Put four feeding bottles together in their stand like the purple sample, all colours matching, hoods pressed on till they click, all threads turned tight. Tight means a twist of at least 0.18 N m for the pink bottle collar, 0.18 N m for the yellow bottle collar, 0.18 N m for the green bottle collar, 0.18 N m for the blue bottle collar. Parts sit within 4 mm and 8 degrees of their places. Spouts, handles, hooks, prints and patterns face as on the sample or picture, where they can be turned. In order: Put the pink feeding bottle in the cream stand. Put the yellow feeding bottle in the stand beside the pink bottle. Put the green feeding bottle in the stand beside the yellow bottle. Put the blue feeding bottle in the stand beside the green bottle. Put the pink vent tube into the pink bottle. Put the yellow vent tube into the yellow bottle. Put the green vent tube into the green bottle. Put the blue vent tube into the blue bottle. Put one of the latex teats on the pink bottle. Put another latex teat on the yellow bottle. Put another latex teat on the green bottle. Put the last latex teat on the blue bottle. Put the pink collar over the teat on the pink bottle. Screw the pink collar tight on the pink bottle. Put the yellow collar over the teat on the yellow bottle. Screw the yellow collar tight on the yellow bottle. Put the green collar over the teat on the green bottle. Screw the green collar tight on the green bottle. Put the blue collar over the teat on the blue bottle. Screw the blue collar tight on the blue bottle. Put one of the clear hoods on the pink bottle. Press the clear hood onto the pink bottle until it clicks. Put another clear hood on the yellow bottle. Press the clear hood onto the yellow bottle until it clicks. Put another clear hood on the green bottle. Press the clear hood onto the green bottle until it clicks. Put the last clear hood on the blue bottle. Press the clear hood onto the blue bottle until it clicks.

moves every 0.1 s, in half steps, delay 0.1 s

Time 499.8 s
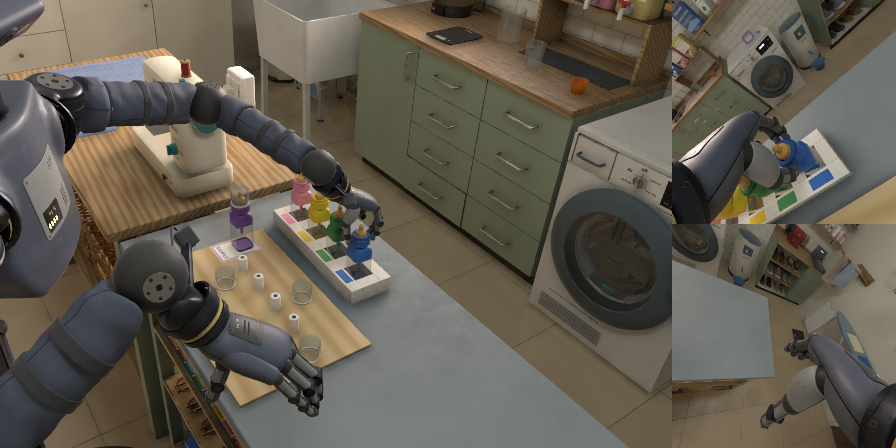C535 R482649377500600500600500506096t515488623i521606624m504606625r487607622l472604602e403641333 L521708540499600501407500462039t515480624i524426625m506427625r490459557l478459552e433646577

L499504498498580501500i499510499r500499499
L502504499498568501500t500485497
L502504499498564501500t500486497i499509498
L501504502498564501500t500487498i499508499m500507499
L501504502498564501500t501489498i499507499m500506499
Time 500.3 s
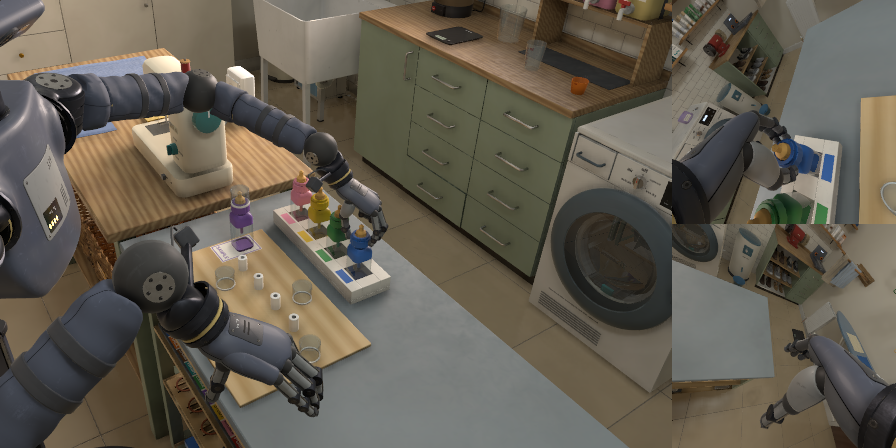C535 R482649377500600500600500506096t515488623i521606624m504606625r487607622l472604602e403641333 L521708540500600501406500535038t515480624i524426626m506427625r490457556l478458551e428642582

L500504500498564501500
L500502500501566502500t501492499i500505499m500504499
L499502498501566502500t500497500i500502500m500501500
L499504498498562501500t499501500i500499500m500499500
L499502498498536501500t500502500i500498500m500498500
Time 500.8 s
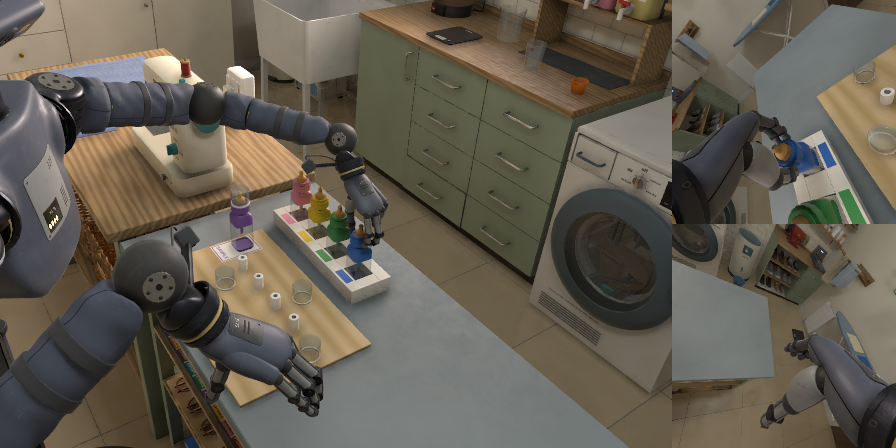C535 R482649377500600500600500506096t515488623i521606624m504606625r487607622l472604602e403641333 L521708540500600500444500583039t515481624i524426625m506427625r490457556l478458551e433647575

L500502500500506500500t500503500i500496500m500496500
L501500502500472500500t500504500i500495500m500495500
L499500503501446502500t500505500i500495500m500494500r500502503l500501501
L498498501501436502500t500503500r500503504l501502505
L499498498500434500500r500502506l500501504e473476537
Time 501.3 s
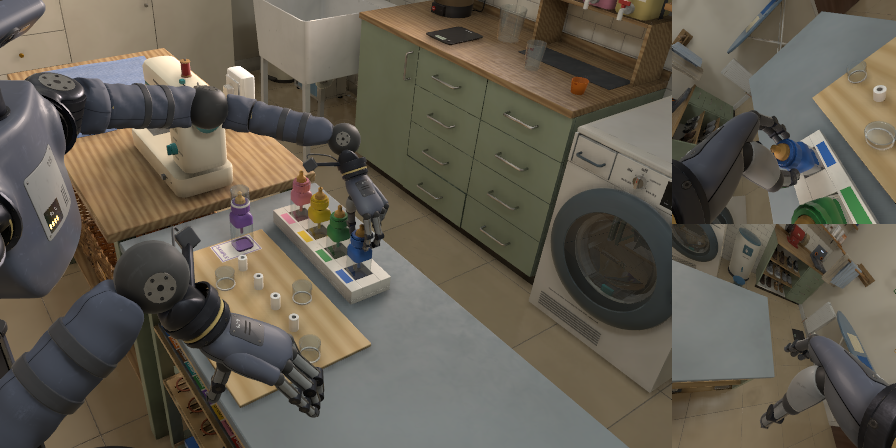C535 R483649377500600500600500506096t515488623i521606624m504606625r487607622l472604602e403641333 L521708540499600500439500580050t515486624i524421626m506421625r490458557l478459551e433648576

L499498498499434498500m501499500l500501503
L499498498500434500500l500500502
L499500498500434500500r500500502
L502500499500434500500r500500502l501500502
L503498501500428500500r500500502
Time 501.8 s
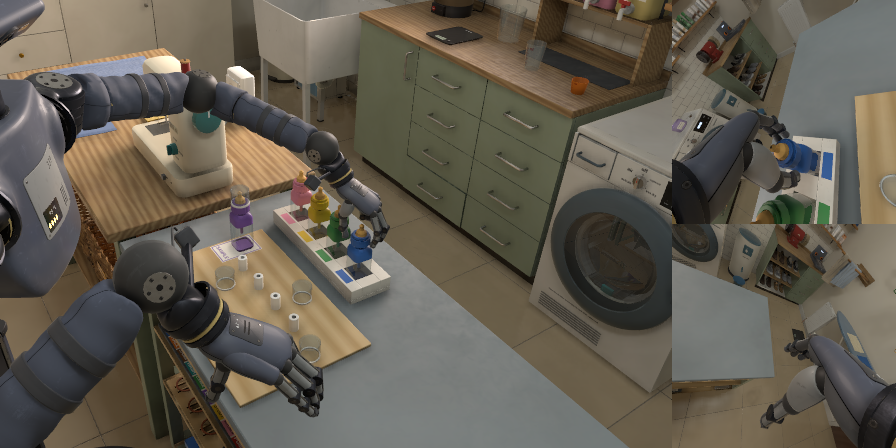C535 R482649377500600500600500506096t515488623i521606624m504606625r487607622l472604602e403641333 L521708540499600500404499529053t515487624i524419626m507419625r490460563l478460556e428642582

L502498499499418498500r500500502l500500502
L502498499499410498500r500500502
L502500499500402500500
L500500500501394502500
L500502500501390502500l501501501e556514417
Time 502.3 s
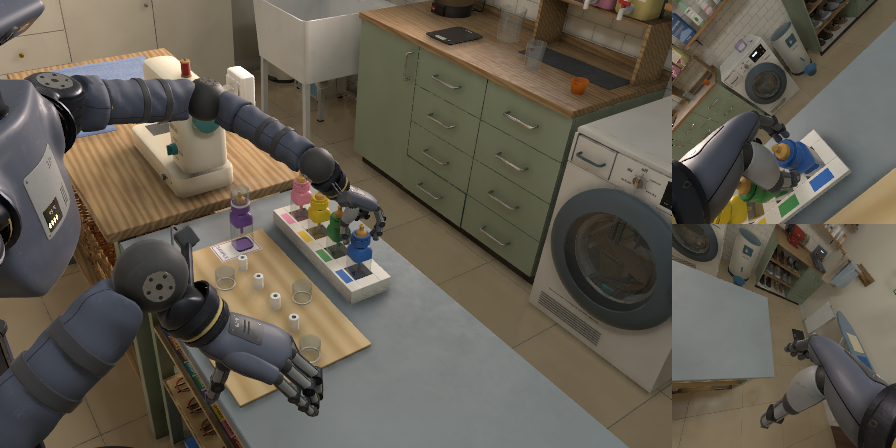C535 R482649377500600500600500506096t515488623i521606624m504606625r487607622l472604602e403641333 L521708540500600499412500452053t515487624i524419626m507419625r490460566l478460559e434645575

L500500500501390502500
L500498500501394502500
L497502499501400502500t500497500i500503500m500503500
L497502499501414502500t500495500i500505500m500505500
L497500499501430502500i500505500m500505500
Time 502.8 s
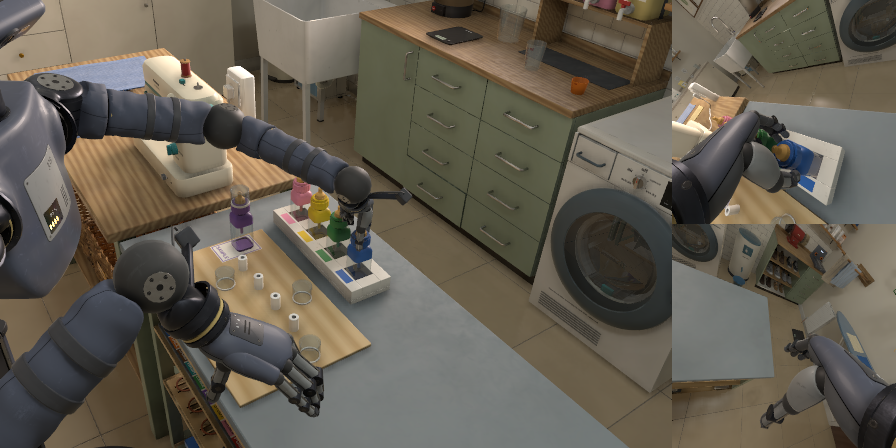C535 R482649377500600500600500506096t515488623i521606624m504606625r487607622l472604602e403641333 L521708540501600500494500400053t515487624i524420626m507419625r490460566l479461560e447649550

L497500499500458500500t500495500i500505500m500505500
L497502499500486500500t500496500i500504500m500504500
Lt501493499i499504499m500504499
Lt502477495i499511498m499511497r500500497l500500498
Lt504464488i498518496m499517494l501500497
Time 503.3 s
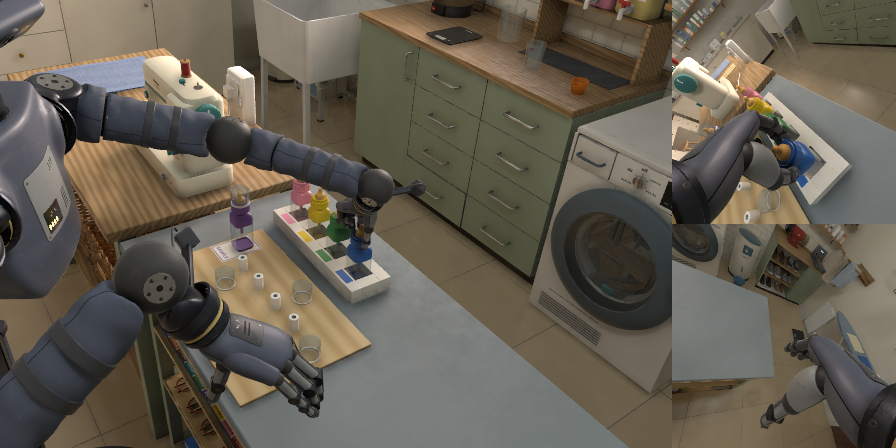C535 R482649377500600500600500506096t515488623i521606624m504606625r487607622l472604602e403641333 L521708540500600500528500404041t515482624i524426626m507425626r490460566l479461560e451648537

Lt503467490i498516496m499516495r500500497
Lt502471492i498516496r500500497l501499497
L500500500500522500500t501479495i499512498m500512497r500500497e494498534
L500502500500550500500t500484497i499509499m500509498l500500498
L499502503500576500500t500489498i499506499m500506499r500500497l500500498
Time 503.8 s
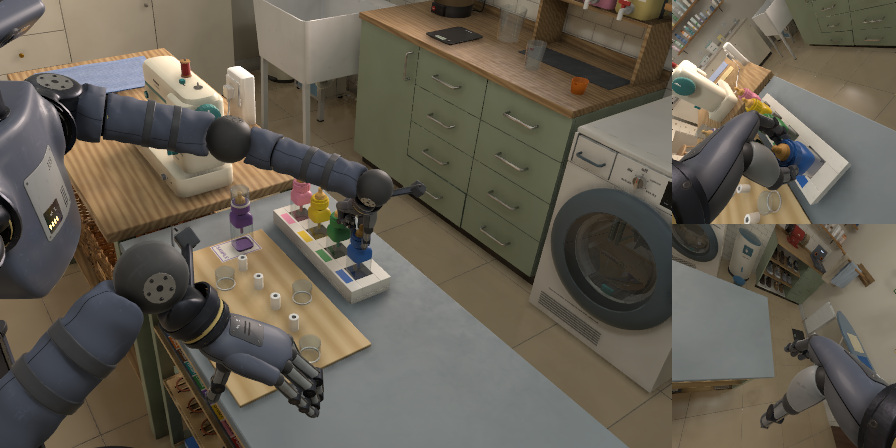C535 R483649377500600500600500506096t515488623i521606624m504606625r487607622l472604602e403641333 L521708540500600500521500402038t515480624i524427625m506427625r490460562l479460555e451648540

L499502503498598501500t499492499i499505499m500505499l500500498
L498502501498608501500t499494499i500504499m500504499r500499497l500499498e453490609
L497502499500608500500t499495499i500503499m501503499
L499502498500608500500t499496499r500498500l500499500
L500504500498608501500t499494499m500504499e450486574
